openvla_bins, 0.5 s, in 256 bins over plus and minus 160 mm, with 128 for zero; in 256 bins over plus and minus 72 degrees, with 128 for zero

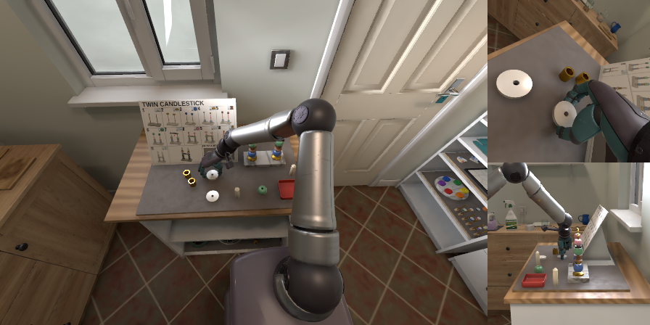R -148 54 880, 0 62 78, -99 8 -7, 46, tips 15 15 124, 24 76 125, 6 75 125, -10 43 56, -22 42 50. Base. Head -4 52. Camera 753, 0 -62 -78

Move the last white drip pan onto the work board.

129 119 118 128 128 128 135 126 102 134 129 144 131 128 142 131 128 128 128 128 128 128 128 128 128 128 128
